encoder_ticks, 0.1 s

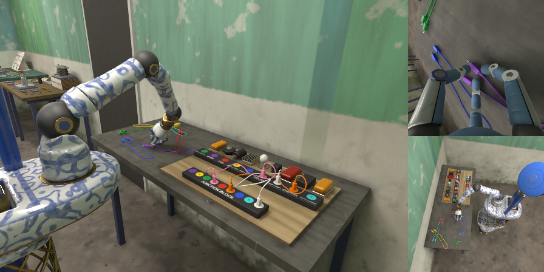R joints 2 60 20 88 41 37 61, 557 267 25, -3 64 -76, 4 -76 -64, 23, tips 0 -20 147, 17 9 147, -17 10 146. Torso joints 576. Base. Camera -144 -814 558, 65 66 -37, 71 -70 1
2068,2729,2273,3051,2510,2467,2743,23,0,-20,147,17,9,147,-17,10,146,576,0,0,2048

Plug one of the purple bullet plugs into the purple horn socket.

2057,2734,2274,3047,2513,2458,2748,23,0,-20,147,17,9,147,-17,9,146,576,0,0,2048
